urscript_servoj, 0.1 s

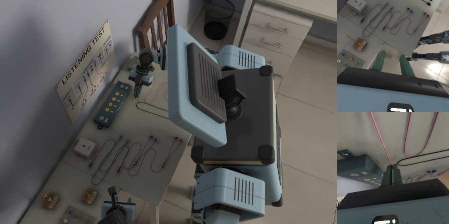R joints 38 46 -16 92 80 -80 115, 480 -326 34, 15 56 -82, -97 24 -1, 6. L joints 43 55 -12 122 93 -91 138, 400 257 196, 5 -58 -81, -100 -9 0, 40. Torso joints 451. Base. Camera 211 553 1400, 6 -51 -86, -99 -16 2
servoj([0.6602, 0.8059, -0.2752, 1.6048, 1.3951, -1.3976, 2.0012]) # right
rq_move(241) # right
servoj([0.7438, 0.9589, -0.2031, 2.1220, 1.6235, -1.5940, 2.4045]) # left
rq_move(162) # left
set_torso([0.451])
set_base([0.000, 0.000, 0.0000])

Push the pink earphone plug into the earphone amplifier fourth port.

servoj([0.7011, 0.8580, -0.3038, 1.7272, 1.3323, -1.4353, 1.9792]) # right
rq_move(255) # right
set_base([0.000, 0.000, -0.0001])
